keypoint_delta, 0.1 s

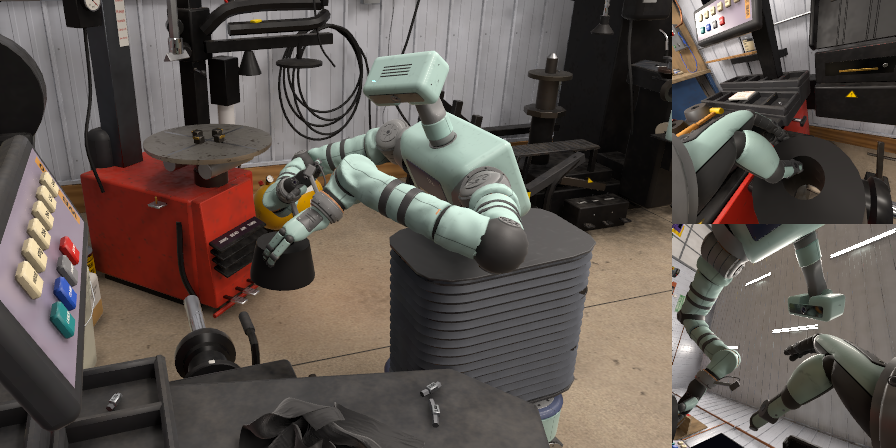R -67 492 1334, -4 -27 -96, 69 -70 16, 81, tips 13 -10 103, 18 89 104, 3 90 105. L -106 519 1022, -55 82 17, 41 8 91, 24, tips 13 -21 104, 19 -56 105, 4 -59 105. Camera 1403, 0 41 91, 100 -1 0

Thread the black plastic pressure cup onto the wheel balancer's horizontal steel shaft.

R494503492505521501483501496t500500500i500500500m500500500 L482499543507500505512503536t507461480i498526488m500514495
